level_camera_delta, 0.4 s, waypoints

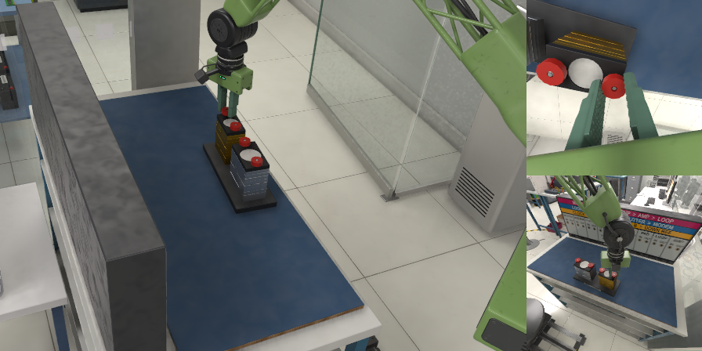R -14 840 1315, 0 100 0, -77 0 64, 24. Base. Camera 973, 6 62 79, 100 -9 0

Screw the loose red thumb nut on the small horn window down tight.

R500500500500575500476 B500500500
